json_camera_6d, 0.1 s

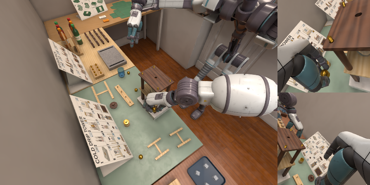R -27 -300 787, -8 81 58, -31 54 -78, 38, tips 21 18 153, 21 98 155, 9 55 93. L 86 89 718, 3 58 81, 97 18 -16, 16, tips 22 -40 153, 34 -77 154, 8 -75 154. Base. Camera 861, -4 -58 -82
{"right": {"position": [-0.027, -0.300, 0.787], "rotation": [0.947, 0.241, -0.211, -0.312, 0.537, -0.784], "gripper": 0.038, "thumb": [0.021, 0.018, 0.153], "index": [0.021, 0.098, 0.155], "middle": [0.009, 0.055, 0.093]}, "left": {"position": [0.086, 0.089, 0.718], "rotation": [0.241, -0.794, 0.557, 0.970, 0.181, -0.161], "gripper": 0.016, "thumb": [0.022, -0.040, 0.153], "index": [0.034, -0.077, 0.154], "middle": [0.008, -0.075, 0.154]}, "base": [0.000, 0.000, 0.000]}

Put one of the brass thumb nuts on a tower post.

{"right": {"position": [-0.027, -0.300, 0.787], "rotation": [0.947, 0.242, -0.211, -0.312, 0.538, -0.783], "gripper": 0.038, "thumb": [0.022, 0.018, 0.153], "index": [0.021, 0.098, 0.155], "middle": [0.009, 0.055, 0.093]}, "left": {"position": [0.093, 0.049, 0.675], "rotation": [0.241, -0.797, 0.554, 0.970, 0.179, -0.164], "gripper": 0.001, "thumb": [0.024, -0.054, 0.149], "index": [0.033, -0.068, 0.152], "middle": [0.008, -0.069, 0.152]}, "base": [0.000, 0.000, 0.000]}
